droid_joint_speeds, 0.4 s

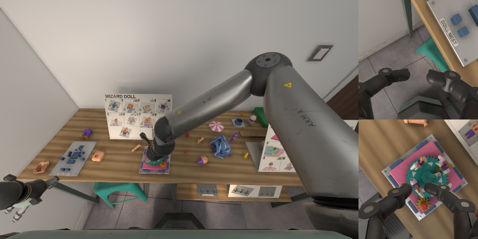R joints 105 0 -115 115 -49 -22 -126, 425 136 127, 31 35 -88, 83 -56 7, 15, tips 0 -18 145, 23 101 130, 0 16 146, -23 102 129. L joints 103 122 -120 127 -62 -39 -129, 275 598 72, 26 36 -89, 82 -58 1, 20, tips 0 20 129, 23 -103 129, 0 -18 130, -23 -103 129. Torso joints 749. Base. Head 0 46. Camera 133 3 677, 69 0 -72, 0 -100 0

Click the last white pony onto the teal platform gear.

[-0.03, 0.10, -0.04, 0.08, 0.17, -0.14, -0.18, 0.88, 0.000, 0.000, 0.000, 0.000, 0.000, 0.000, 0.000, 0.000, 0.000, 0.000, 0.000, 0.000, 0.00, 0.00, 0.00, 0.00, 0.00, 0.00, 0.00, 0.84, 0.000, 0.000, 0.000, 0.000, 0.000, 0.000, 0.000, 0.000, 0.000, 0.000, 0.000, 0.000, 0.000, 0.000, 0.000, 0.000, 0.00, 0.00]
